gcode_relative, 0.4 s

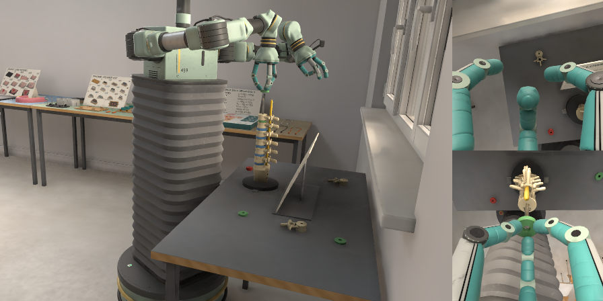R 392 139 403, 0 0 -100, 0 -100 0, 18, tips 0 -17 146, 15 8 146, -15 9 147. L 446 411 437, 52 29 -80, 69 -69 20, 48, tips 0 32 139, 38 -22 147, 18 11 95. Base. Camera 1397 -965 523, -71 65 -25, 66 75 5

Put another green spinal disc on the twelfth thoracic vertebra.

T1 G91 G1 X-0.5 Y-0.3 Z-8.0 A0.0 B0.0 C0.0 S3.3
T2 G91 G1 X0.0 Y0.0 Z0.0 A0.0 B0.0 C0.0 S48.1
